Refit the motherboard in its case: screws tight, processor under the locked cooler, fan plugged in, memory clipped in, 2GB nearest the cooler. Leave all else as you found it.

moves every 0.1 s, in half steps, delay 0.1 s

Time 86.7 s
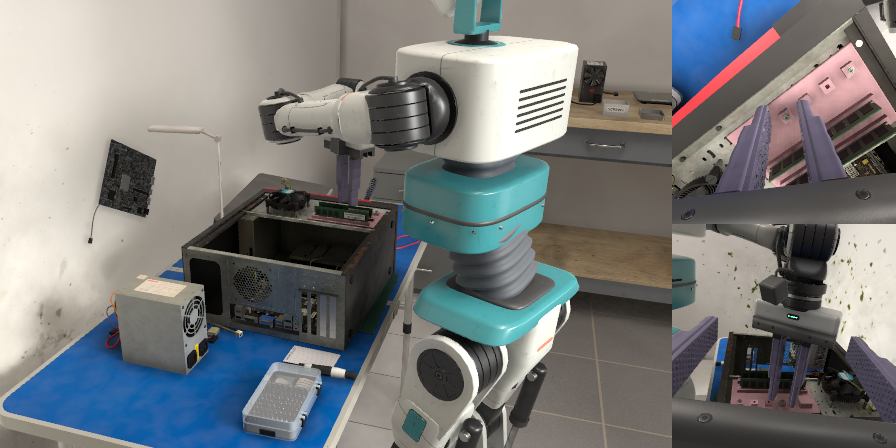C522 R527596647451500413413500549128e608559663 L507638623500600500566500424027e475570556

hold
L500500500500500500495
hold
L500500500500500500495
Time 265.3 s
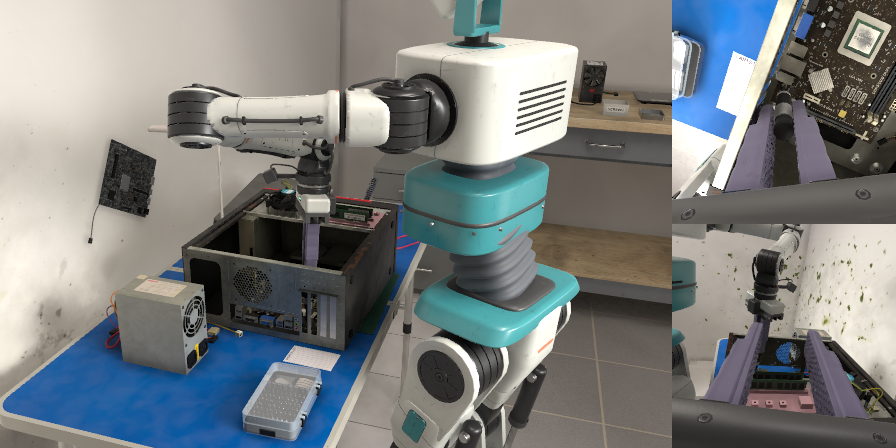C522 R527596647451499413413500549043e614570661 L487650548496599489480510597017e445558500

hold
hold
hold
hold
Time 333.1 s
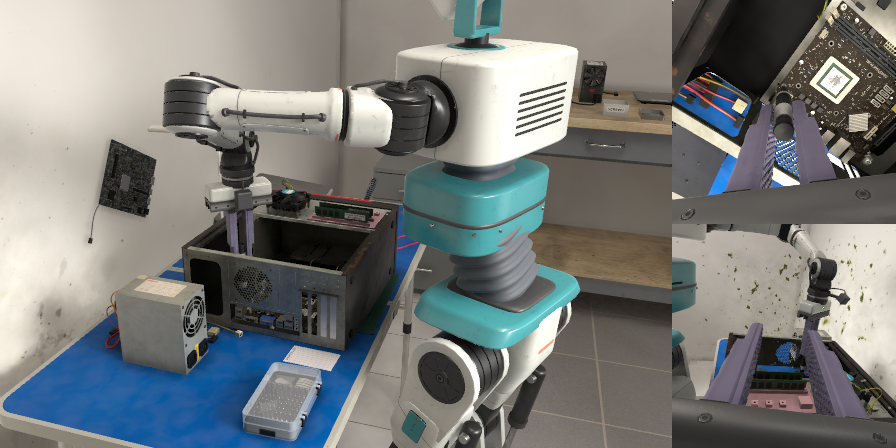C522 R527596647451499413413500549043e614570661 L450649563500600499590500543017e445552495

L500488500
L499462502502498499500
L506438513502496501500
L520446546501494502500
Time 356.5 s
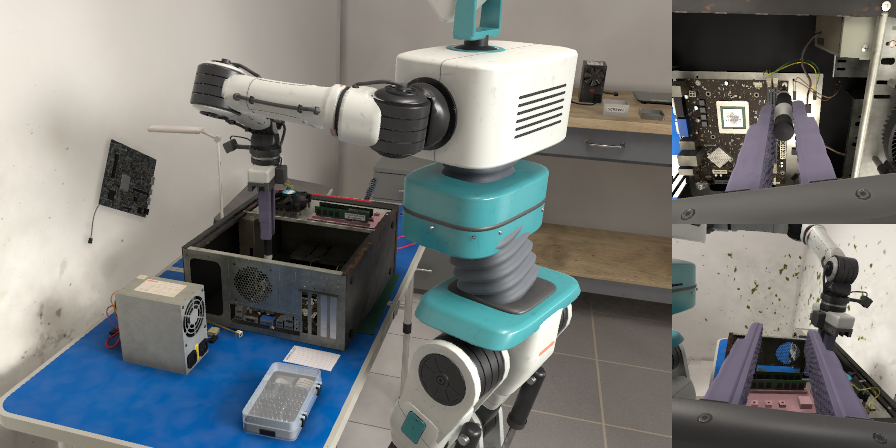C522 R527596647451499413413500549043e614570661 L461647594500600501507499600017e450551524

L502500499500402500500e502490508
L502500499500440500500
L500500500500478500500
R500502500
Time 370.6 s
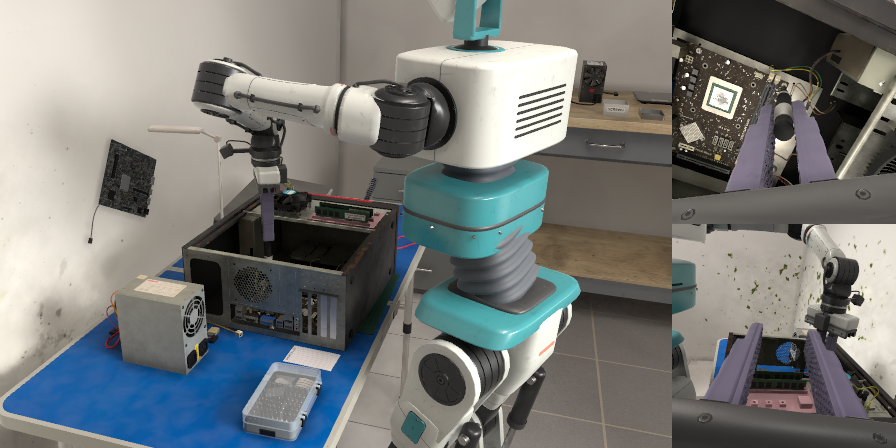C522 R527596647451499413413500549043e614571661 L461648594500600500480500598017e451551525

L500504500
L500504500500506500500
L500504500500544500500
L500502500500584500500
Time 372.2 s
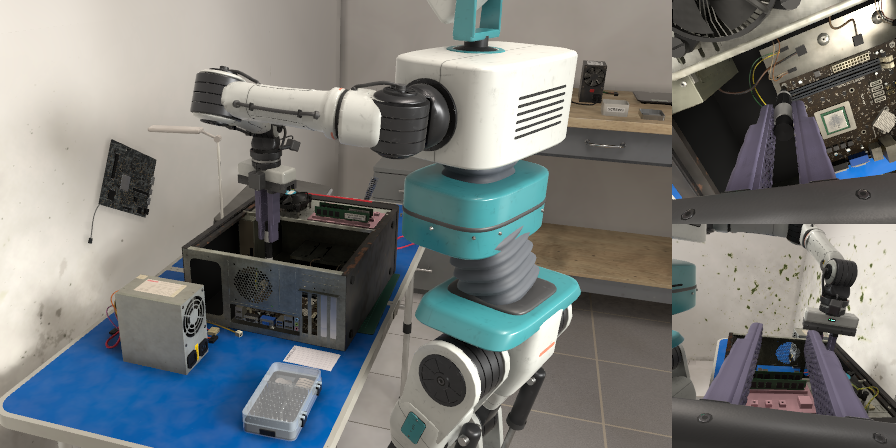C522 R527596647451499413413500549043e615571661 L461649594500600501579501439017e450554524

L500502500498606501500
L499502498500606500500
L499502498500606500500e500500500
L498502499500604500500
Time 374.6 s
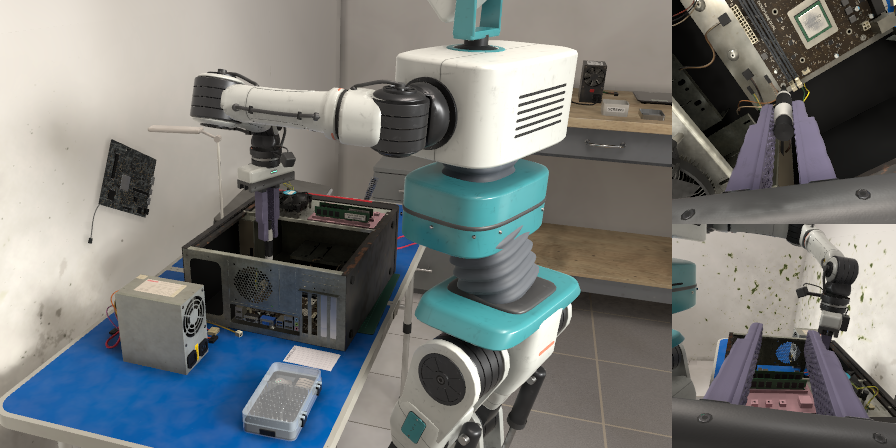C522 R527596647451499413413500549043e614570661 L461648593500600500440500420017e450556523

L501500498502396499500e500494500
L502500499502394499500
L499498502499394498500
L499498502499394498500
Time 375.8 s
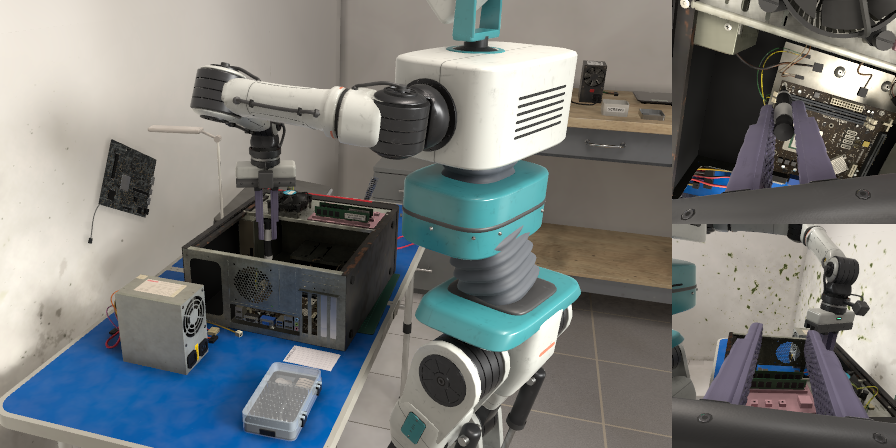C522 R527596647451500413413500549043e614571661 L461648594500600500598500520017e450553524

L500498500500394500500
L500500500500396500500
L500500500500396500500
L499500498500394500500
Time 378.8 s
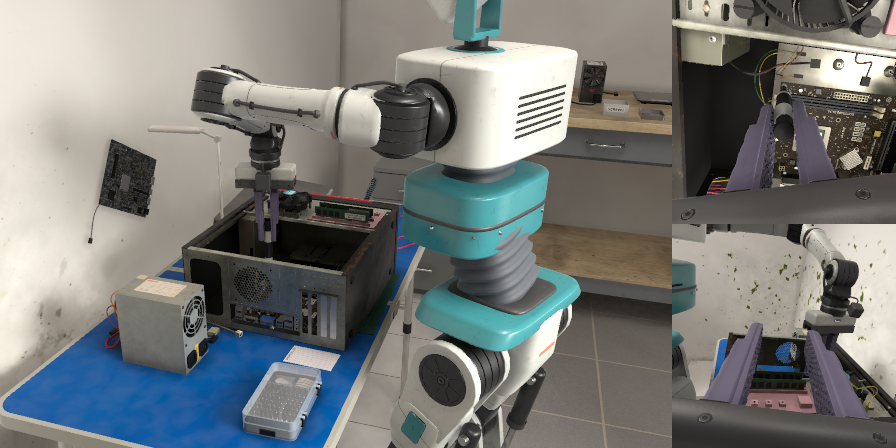C522 R527596647451499413413500549043e614570661 L461649594500600501599500484017e450554524

L502502499499606502500e501500504
Re500502500 L500502500498604501500
L500502500498604501500
L499502498500606500500e500502500
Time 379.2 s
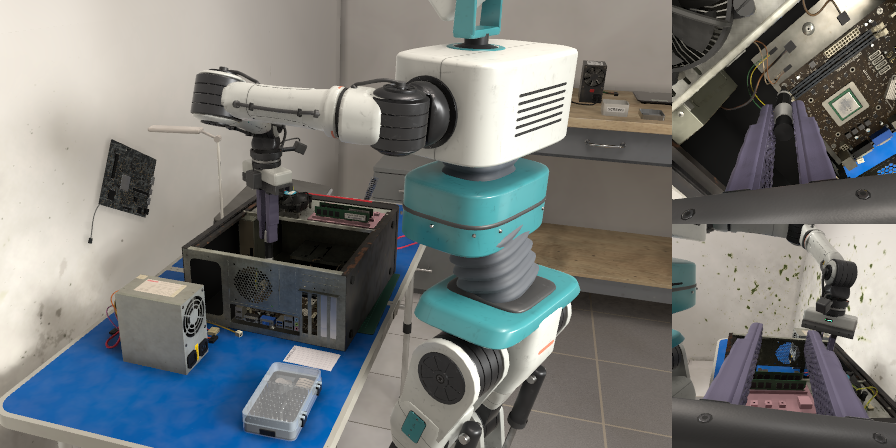C522 R527596647451499413413500549043e614570661 L461649594500600501557500418017e450555524

L499502498500606500500
L499502498500604500500
L499502496501606502500
L502502499499606502500
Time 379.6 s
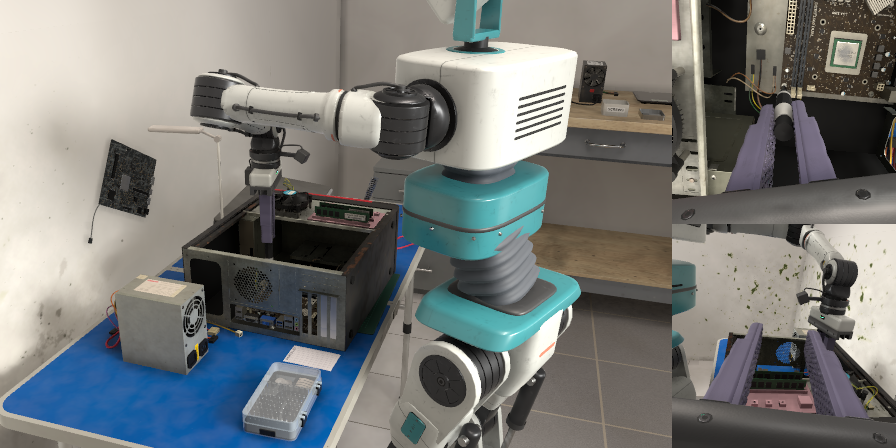C522 R527596647451499413413500549043e615571661 L461649594500600501481501402017e450556523

L498502501498604501500
L498502501498598501500e502500506
L498502499500560500500
L499502498501522502500
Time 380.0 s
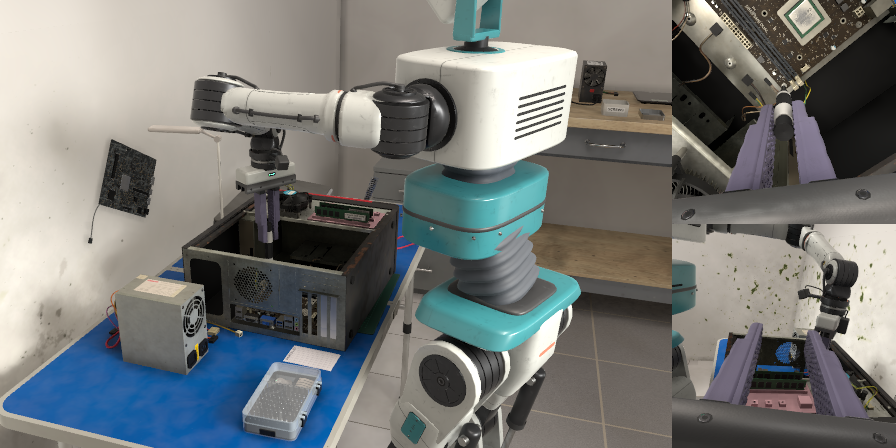C522 R527596647451499413413500549043e614570661 L461649594501600500417501444017e450557523

hold
hold
hold
hold
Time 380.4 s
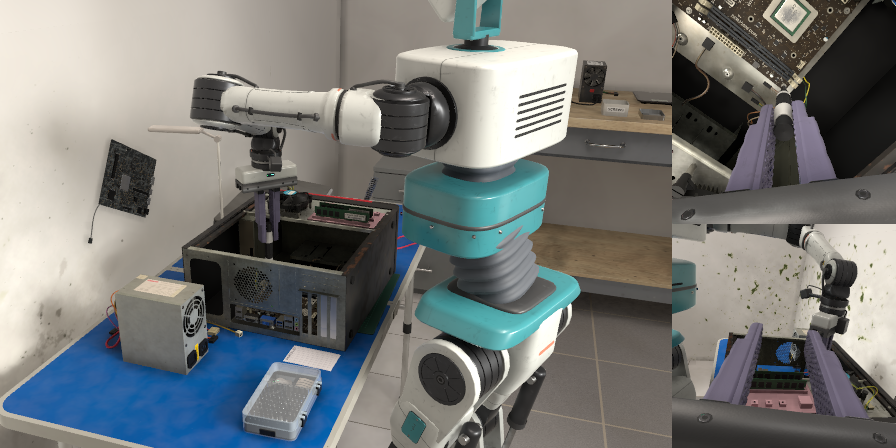C522 R527596647451499413413500549043e614570661 L461649593500600501412500452017e450556523

hold
hold
L500494500
L500490500500492500500
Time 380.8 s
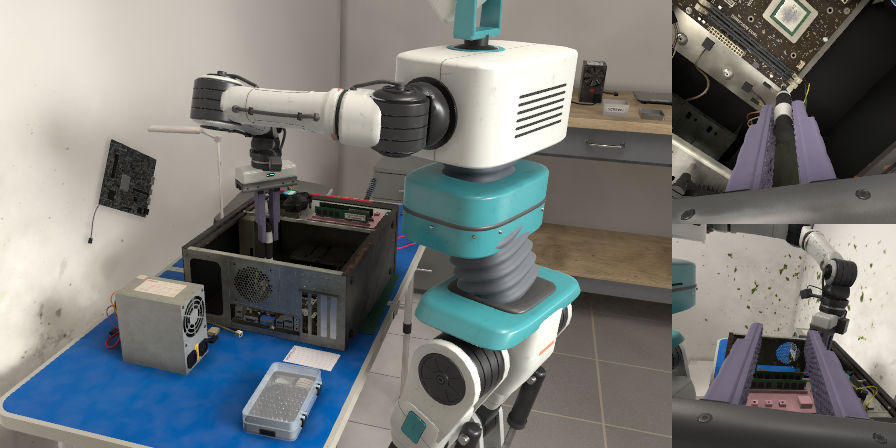C522 R527596647451499413413500549043e614570661 L461649593500600501412500452017e450556523

L500490500500454500500
L501496502500414500500
L499498502499398498500e502496506
L499500502499396498500
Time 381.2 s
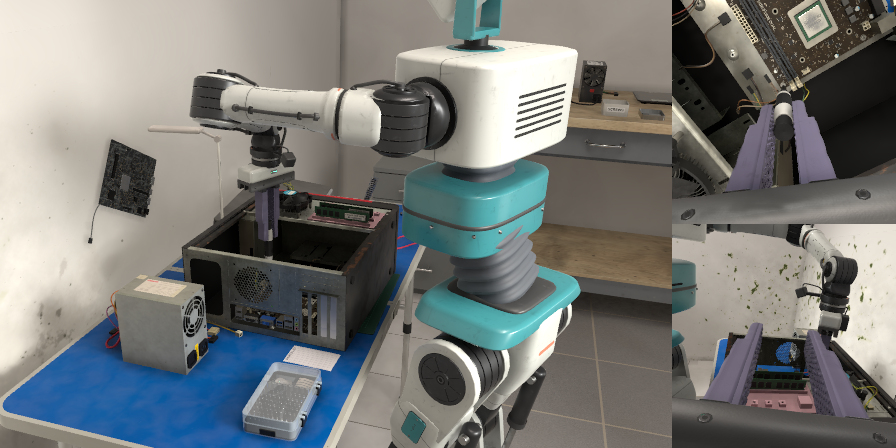C522 R527596647451499413413500549043e614570661 L461648593500600500441500419017e450556523

L501500502500396500500
L502500499500396500500
L502498501500394500500e502490501
L501498502500394500500
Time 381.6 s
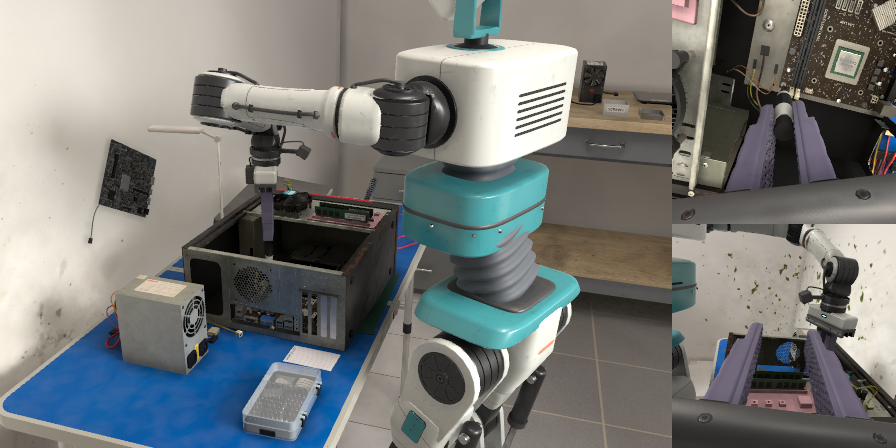C522 R527596647451499413413500549043e614570661 L461648594500600500516500401017e450555524

L501498502500396500500
L501498502500396500500
L500502500500394500500
L499502498502394499500
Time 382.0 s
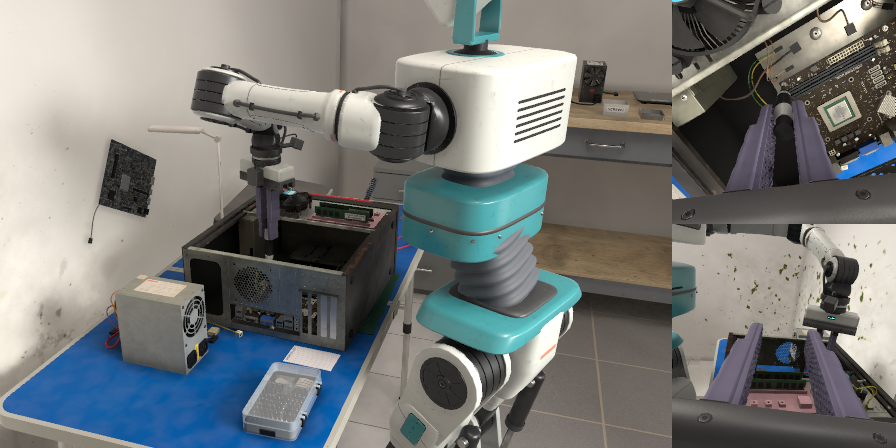C522 R527596647451499413413500549043e615571661 L462648594500600500582500443017e450554524

L498500499502394499500e500488500
L498498501500394500500
L501498502500396500500
L500502500500396500500
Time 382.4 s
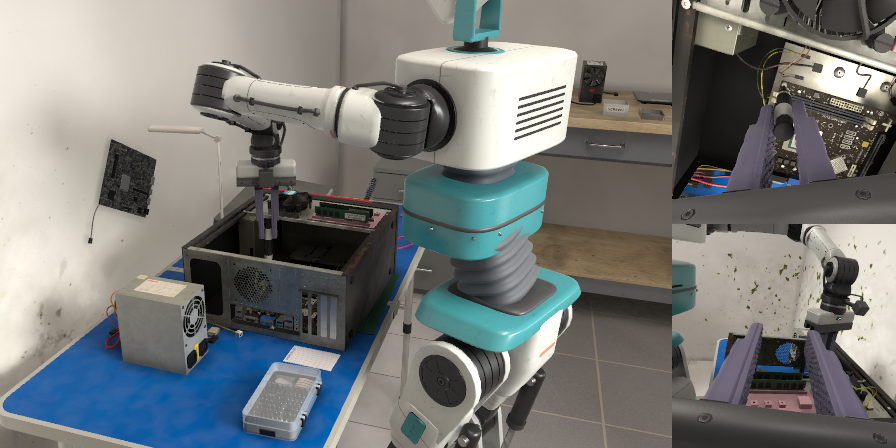C522 R527596647451499413413500549043e615571661 L461648594500600501598500520017e450552525

L496500499499394498500
L498498499499394498500
L499498498500394500500
L500500500500402500500e503486503
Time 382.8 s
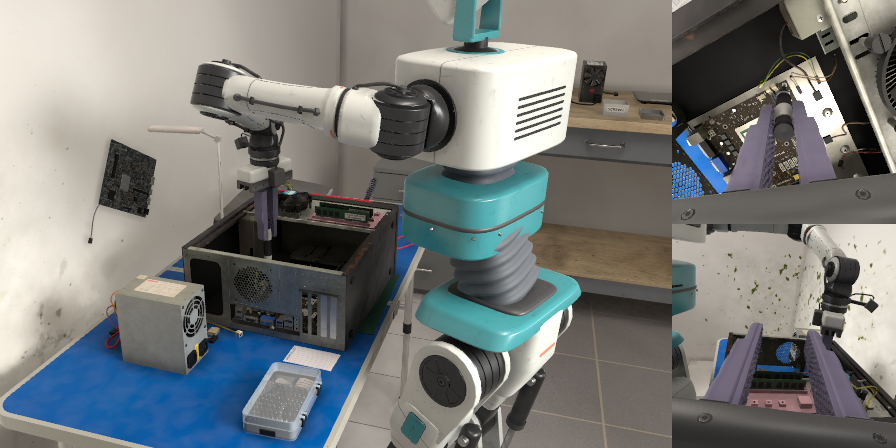C522 R527596647451499413413500549043e615571661 L461648594501600501554499584017e451552525

L500500500500440500500
hold
hold
L499500498500500500500
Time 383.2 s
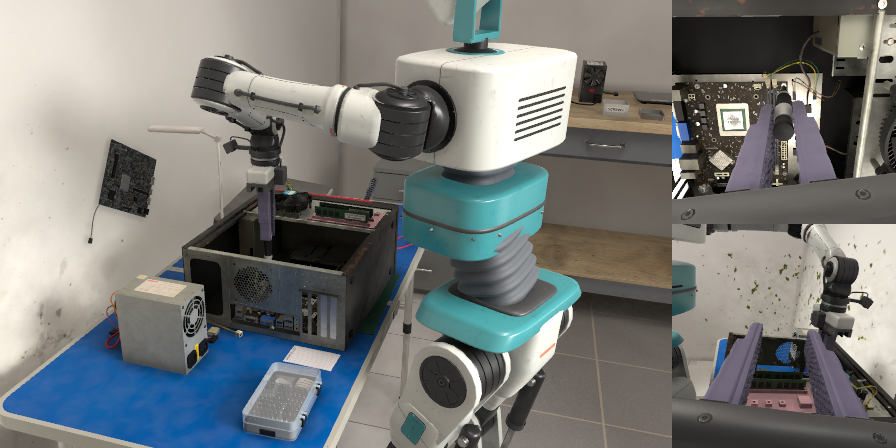C522 R527596647451499413413500549043e615571661 L461648594500600501520499598017e451550525

hold
hold
L500502500
L502504499
L502506499
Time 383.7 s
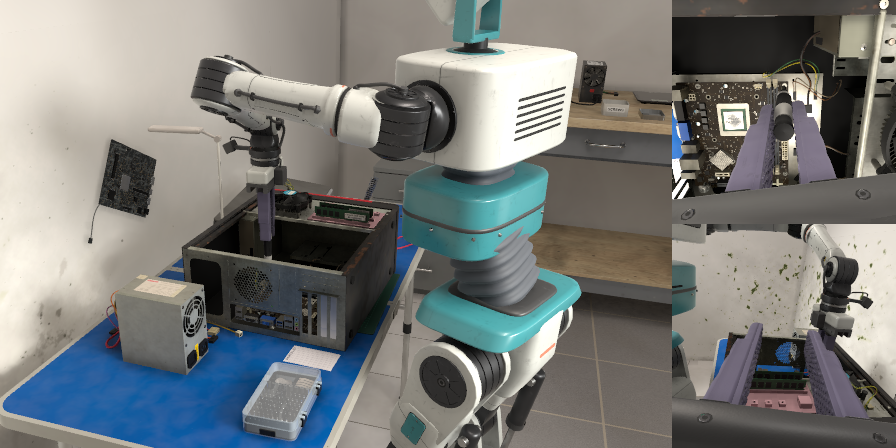C522 R527596647451499413413500549043e615571661 L461648593500600501520499598017e451550525

L500506500
L500508500
L500508500
hold
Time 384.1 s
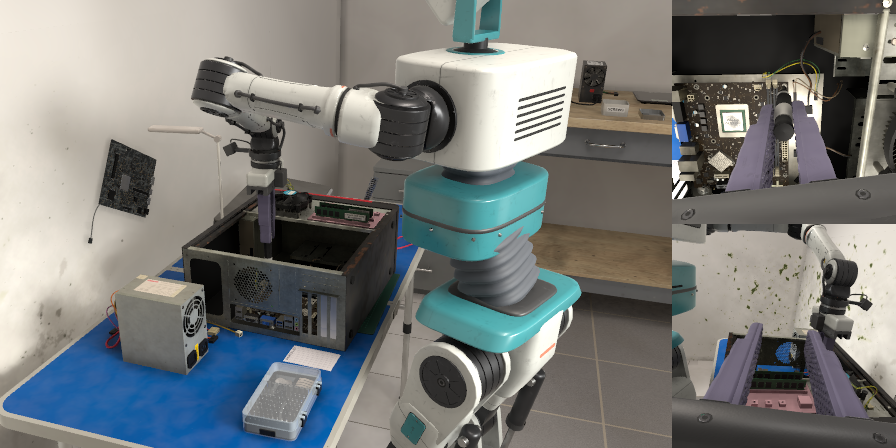C522 R527596647451499413413500549043e615571661 L461649593500600501520499598017e451551525

L500506500
hold
hold
hold
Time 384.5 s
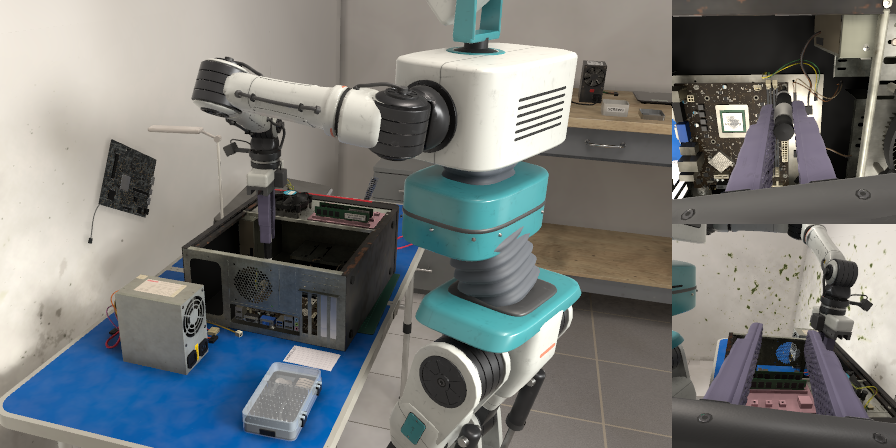C522 R527596647451499413413500549043e615571661 L461649594500600501520499598017e451551525

L502506499500544500500
L500506500500588500500
L502506499500604500500
L502506499500608500500
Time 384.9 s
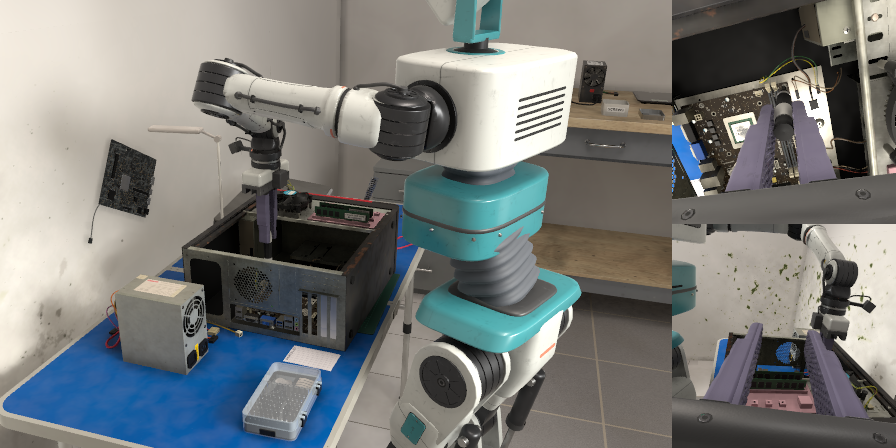C522 R527596647451499413413500549043e615571661 L461649594500600501550500587017e451552525

L502506499500608500500
L501506498500608500500
L501506498500608500500e499502498
L500500500500482500500
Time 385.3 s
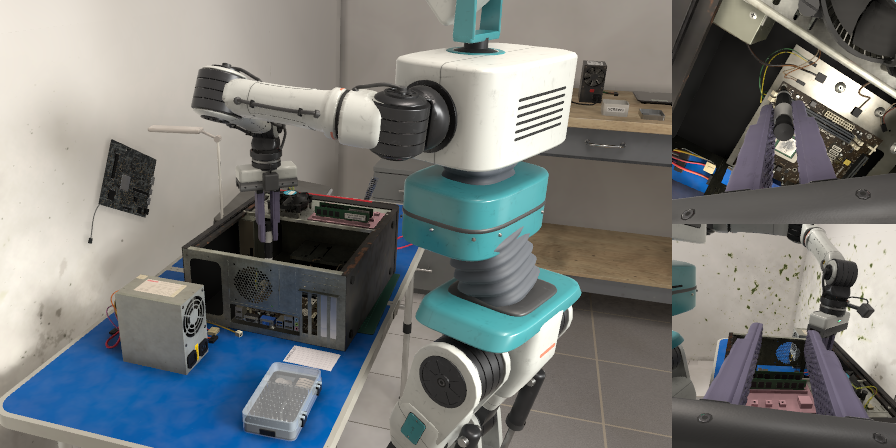C522 R527596647451499413413500549043e615571661 L461649594500600501597500525017e450554525

hold
hold
hold
hold
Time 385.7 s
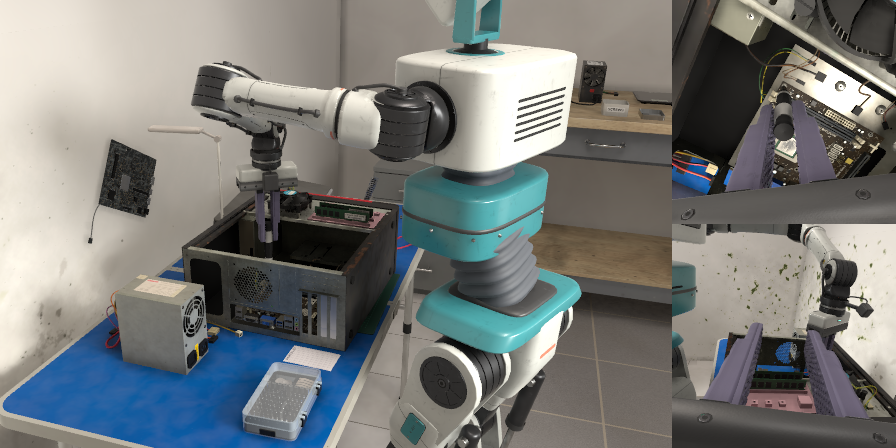C522 R527596647451499413413500549043e615571661 L461649594499600501595500532017e451553525

hold
hold
L500504500
L500506500500506500500
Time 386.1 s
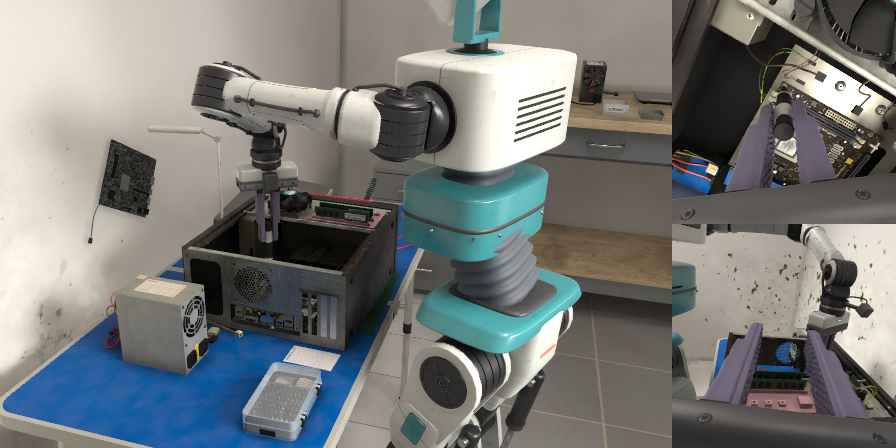C522 R527596647451499413413500549043e615571661 L461649594499600501595500532017e451553525

L500506500500544500500
L500506500500576500500
L500506500500558500500
L500506500500524500500
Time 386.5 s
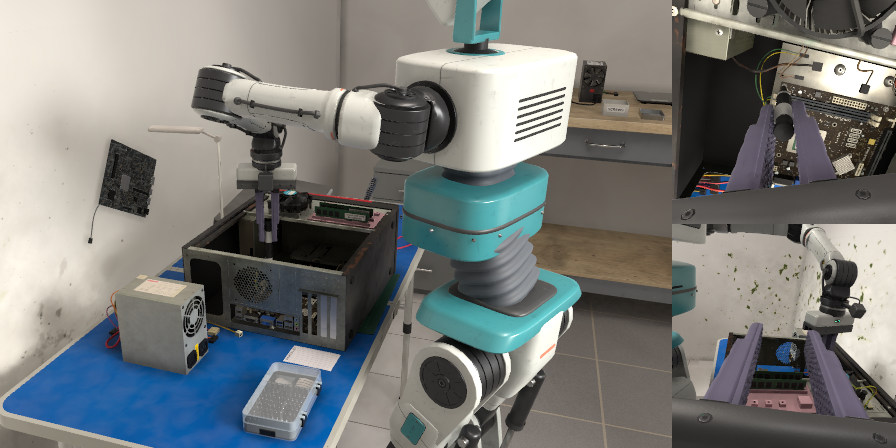C522 R527596647451499413413500549043e615571661 L461649594500600501600500498017e451553525

hold
hold
hold
hold
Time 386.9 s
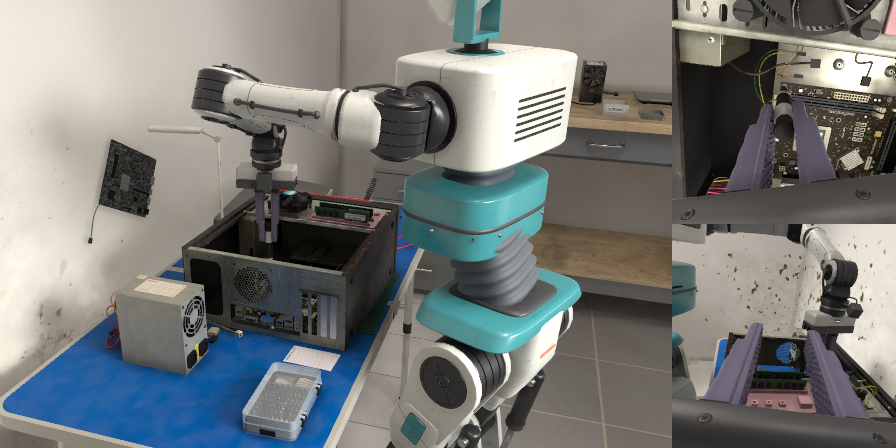C522 R527596647451499413413500549043e615571661 L461649594500600501600500494017e451554525

hold
hold
hold
hold
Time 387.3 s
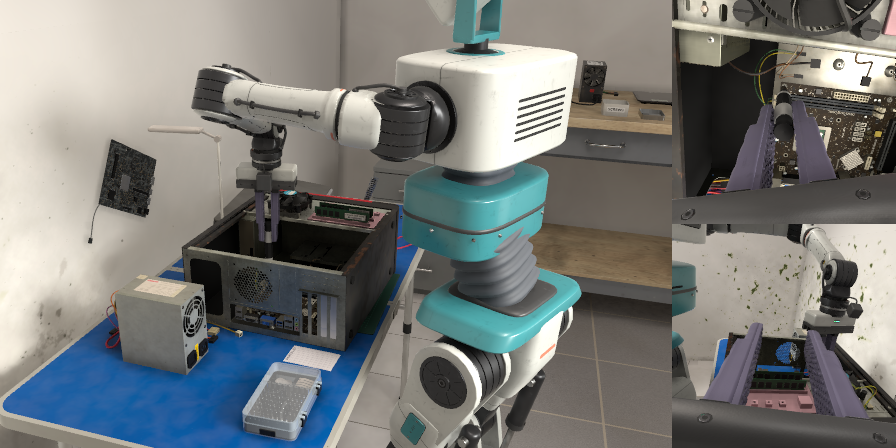C522 R527596647451499413413500549043e615571661 L461649594500600501600500494017e451554525

hold
hold
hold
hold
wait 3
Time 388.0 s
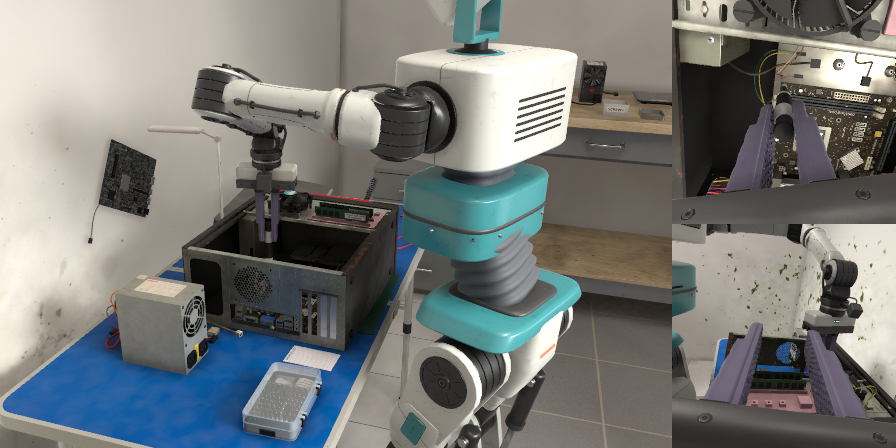C522 R527596647451499413413500549043e615571661 L461649594500600501600500494017e451554525

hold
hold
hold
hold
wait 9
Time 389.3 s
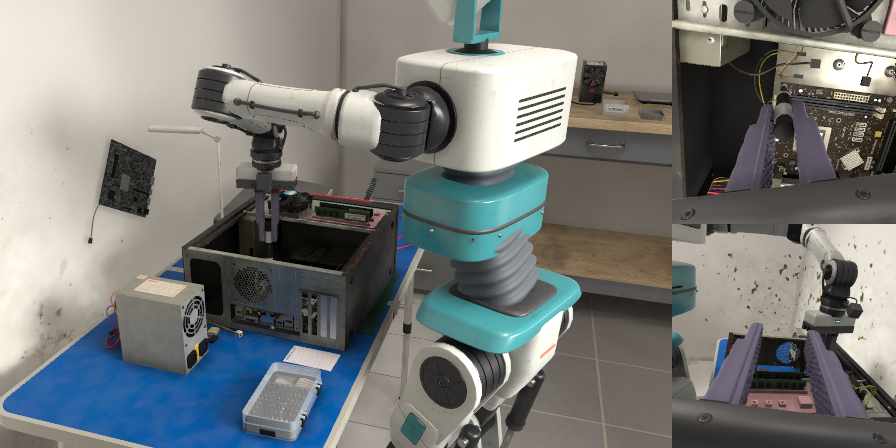C522 R527596647451499413413500549043e615571661 L461649594500600501600501494017e450554525

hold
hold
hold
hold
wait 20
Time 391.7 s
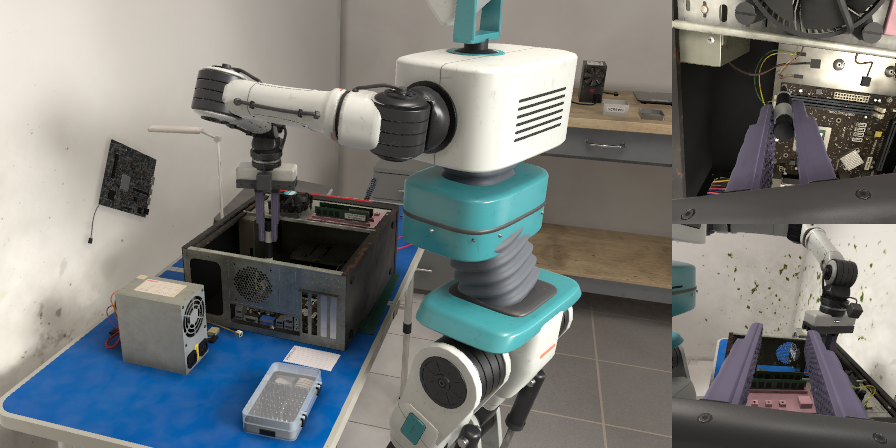C522 R527596647451499413413500549043e615571661 L461649594500600501600501494017e450554525

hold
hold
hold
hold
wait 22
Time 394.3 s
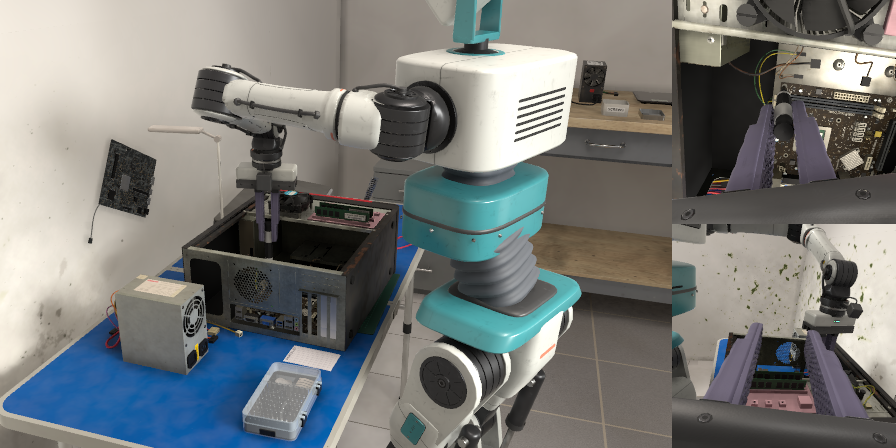C522 R527596647451499413413500549043e615571661 L461649594500600501600501494017e450554525

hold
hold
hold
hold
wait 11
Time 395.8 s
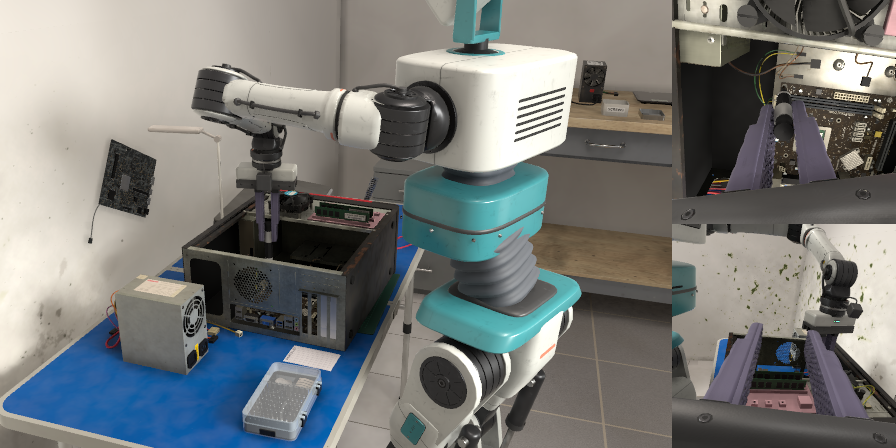C522 R527596647451499413413500549043e615571661 L461649594500600501600501494017e450554525

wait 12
L499506498
hold
hold
hold
hold
hold
hold
hold
hold
